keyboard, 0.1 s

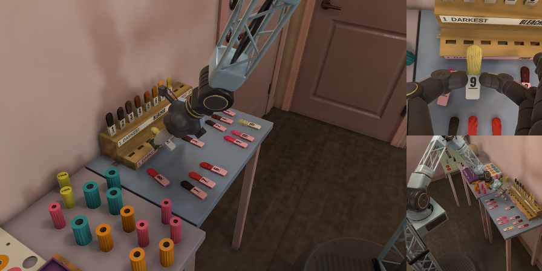R -87 560 730, -48 80 36, 55 -4 83, 15, tips 0 -21 158, 30 98 175, 0 17 160, -30 106 172. Camera 1464, 3 60 80, 100 -5 0

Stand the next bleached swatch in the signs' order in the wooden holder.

> d1 r7 w21 i2 j3 x15
